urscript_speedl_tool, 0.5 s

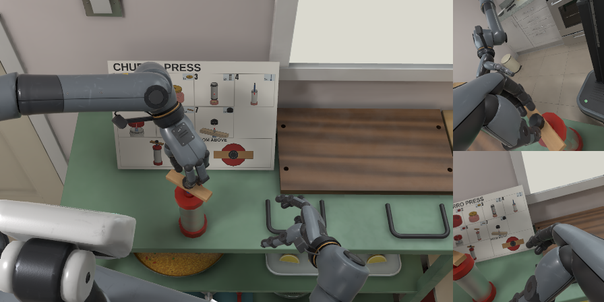R 109 1022 493, -70 65 29, 39 1 92, 88, tips 17 -5 123, 28 99 125, 6 99 125, -13 40 66. L -84 973 582, -1 100 0, -68 -1 73, 26, tips 16 -25 124, 25 -68 125, 6 -68 125, -13 -40 67. Base. Camera 1223, 0 84 55, 100 0 0

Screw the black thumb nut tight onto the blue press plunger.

speedl(in_tool([0.000, 0.000, 0.000, 0.00, 0.00, 0.00]), a=5) # right
rq_move(21) # right
set_thumb([0.000, 0.000, 0.000]) # right
set_index([0.000, 0.000, 0.000]) # right
set_middle([0.000, 0.000, 0.000]) # right
set_ring([0.000, 0.000, 0.000]) # right
speedl(in_tool([0.001, 0.000, 0.001, 0.00, -0.01, -1.54]), a=5) # left
rq_move(185) # left
set_thumb([0.000, 0.000, 0.000]) # left
set_index([0.000, 0.000, 0.000]) # left
set_middle([0.000, 0.000, 0.000]) # left
set_ring([0.000, 0.000, 0.000]) # left
set_base([0.000, 0.000, 0.000])
